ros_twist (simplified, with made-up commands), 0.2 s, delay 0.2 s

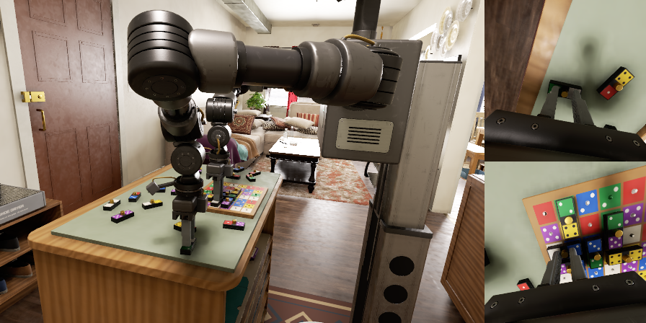R 440 2 53, 0 0 -100, -4 -100 0, 17. L 435 266 42, 0 0 -100, 14 -99 0, 25. Base. Camera 179 870 413, 20 -95 -25, -97 -22 5

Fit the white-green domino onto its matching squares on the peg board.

right_twist: {linear: {x: 0.000, y: 0.000, z: 0.000}, angular: {x: 0.00, y: 0.00, z: 0.00}}
right_gripper: {position: 0.026}
left_twist: {linear: {x: 0.000, y: 0.000, z: 0.000}, angular: {x: 0.00, y: 0.00, z: 0.00}}
left_gripper: {position: 0.002}
cmd_vel: {linear: {x: 0.000, y: 0.000}, angular: {z: 0.00}}
